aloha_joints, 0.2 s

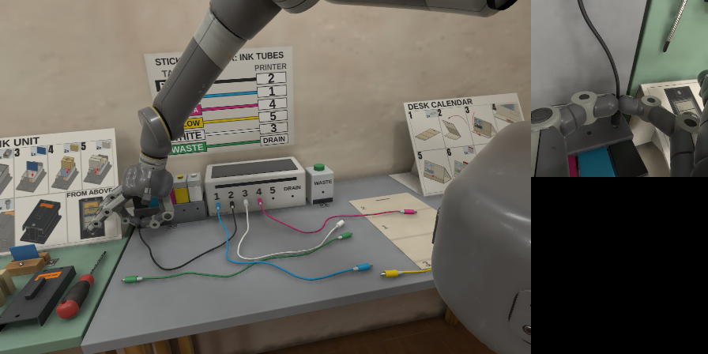R joints 9 70 23 67 -22 30 -60, 822 121 42, 31 25 -92, 45 81 37, 0, tips 0 -13 158, 30 99 175, 0 8 160, -30 96 176. Torso joints 833. Base. Camera 122 332 405, 67 -64 -36, -71 -71 -6
[0.151, 1.230, 0.405, 1.177, -0.378, 0.531, -1.041, 0.00, 0.000, -0.013, 0.158, 0.030, 0.099, 0.175, 0.000, 0.008, 0.160, -0.030, 0.096, 0.176, 0.833, 0.000, 0.000, 0.000]

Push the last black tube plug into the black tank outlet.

[0.152, 1.242, 0.407, 1.154, -0.381, 0.544, -1.051, 0.00, 0.000, -0.006, 0.154, 0.030, 0.099, 0.175, 0.000, -0.004, 0.154, -0.030, 0.094, 0.176, 0.833, 0.000, 0.000, 0.000]
